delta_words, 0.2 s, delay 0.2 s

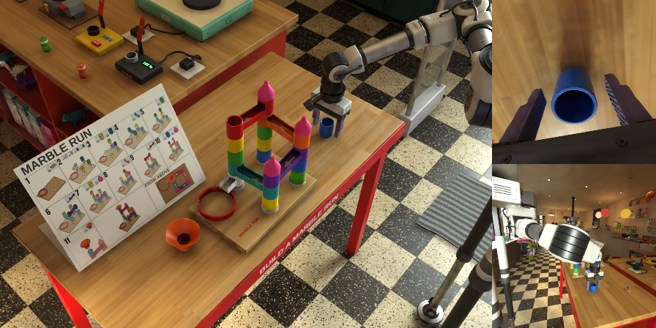R 240 1112 1145, 0 100 0, -76 0 65, 68. Base. Camera 1145, 0 74 67, 100 0 0

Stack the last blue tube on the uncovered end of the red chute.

R down 2 tipaway 0 close 40
